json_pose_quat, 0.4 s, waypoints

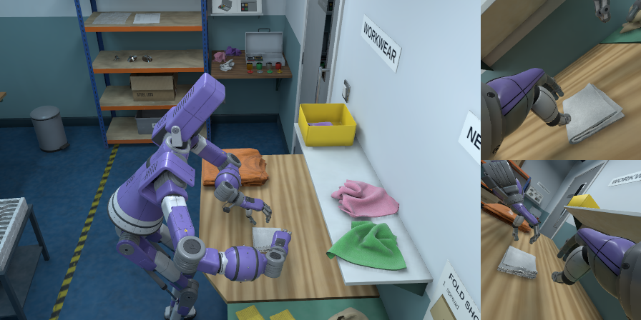R 484 -284 942, 20 54 -82, 28 77 57, 34, tips 15 23 124, 21 71 125, 4 71 125, -13 71 122. L 428 -71 875, 31 -2 -95, -95 6 -31, 43, tips 15 -18 124, 21 -76 125, 4 -76 125, -12 -76 122. Base. Camera 267 -1461 2141, 4 83 -56, 100 -4 1
{"right": {"position": [0.484, -0.284, 0.942], "rotation": [0.053, 0.164, 0.940, 0.295], "gripper": 0.034, "thumb": [0.015, 0.023, 0.124], "index": [0.021, 0.071, 0.125], "middle": [0.004, 0.071, 0.125], "ring": [-0.013, 0.071, 0.122]}, "left": {"position": [0.428, -0.071, 0.875], "rotation": [0.110, -0.675, 0.720, -0.115], "gripper": 0.043, "thumb": [0.015, -0.018, 0.124], "index": [0.021, -0.076, 0.125], "middle": [0.004, -0.076, 0.125], "ring": [-0.012, -0.076, 0.122]}, "base": [0.000, 0.000, 0.000]}

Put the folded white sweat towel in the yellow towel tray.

{"right": {"thumb": [0.015, 0.022, 0.124], "index": [0.021, 0.072, 0.125], "middle": [0.005, 0.072, 0.125], "ring": [-0.012, 0.071, 0.122]}, "left": {"position": [0.409, -0.099, 0.830], "rotation": [0.106, -0.692, 0.706, -0.104], "gripper": 0.042}}
